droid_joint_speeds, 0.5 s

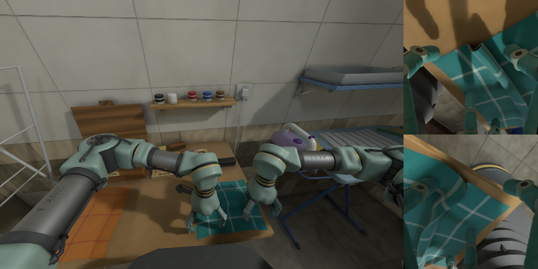R joints 91 51 -99 128 -124 101 41, 372 -224 23, -6 -1 -100, -99 -9 6, 95, tips 0 -57 147, 47 27 146, -48 28 147. L joints 88 9 -96 115 -123 102 79, 348 -30 24, -6 0 -100, 99 9 -6, 90, tips 0 55 147, 45 -26 147, -45 -26 147. Torso joints 297. Base. Head -3 33. Camera 115 -7 532, 83 -5 -55, -6 -100 0

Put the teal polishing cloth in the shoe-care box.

[0.00, -0.02, 0.00, -0.02, -0.02, -0.01, 0.00, 0.44, 0.000, 0.007, 0.000, -0.008, -0.004, 0.000, 0.011, -0.007, 0.000, 0.01, 0.00, -0.01, -0.02, -0.01, -0.01, -0.02, 0.45, 0.000, -0.013, 0.000, -0.009, 0.005, 0.000, 0.008, 0.004, 0.000, 0.000, 0.000, 0.000, 0.000, 0.00, 0.00]
